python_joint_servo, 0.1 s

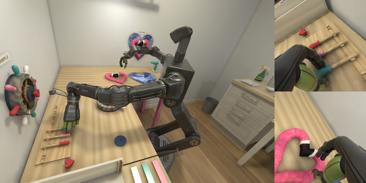R joints 89 67 -82 120 56 -91 81, 472 -320 148, 0 0 -100, 87 -50 0, 28, tips 15 26 124, 23 69 125, 7 69 125, -10 41 66, -21 39 60. L joints 82 35 -95 51 59 -100 140, 584 435 22, 16 9 -98, 49 -87 0, 28, tips 15 -25 124, 23 -69 125, 6 -68 125, -10 -40 66, -21 -39 60. Torso joints 374. Base. Camera 198 861 609, 6 -85 -52, -98 -16 15
right.servo_j([1.549, 1.165, -1.430, 2.097, 0.985, -1.593, 1.415])
right.gripper.move(0.028)
right.move_thumb(0.015, 0.026, 0.124)
right.move_index(0.023, 0.069, 0.125)
right.move_middle(0.007, 0.069, 0.125)
right.move_ring(-0.010, 0.041, 0.066)
right.move_little(-0.021, 0.039, 0.060)
left.servo_j([1.428, 0.606, -1.655, 0.895, 1.025, -1.738, 2.446])
left.gripper.move(0.028)
left.move_thumb(0.015, -0.025, 0.124)
left.move_index(0.023, -0.069, 0.125)
left.move_middle(0.006, -0.068, 0.125)
left.move_ring(-0.010, -0.040, 0.066)
left.move_little(-0.021, -0.039, 0.060)
torso.move(0.374)
base.move(0.000, 0.000, 0.000)

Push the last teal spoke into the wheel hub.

right.move_thumb(0.014, 0.025, 0.125)
right.move_middle(0.007, 0.069, 0.124)
right.move_little(-0.022, 0.039, 0.059)
left.servo_j([1.427, 0.606, -1.655, 0.895, 1.025, -1.736, 2.446])
left.gripper.move(0.019)
left.move_thumb(0.015, -0.030, 0.124)
left.move_index(0.023, -0.065, 0.125)
left.move_middle(0.006, -0.063, 0.125)
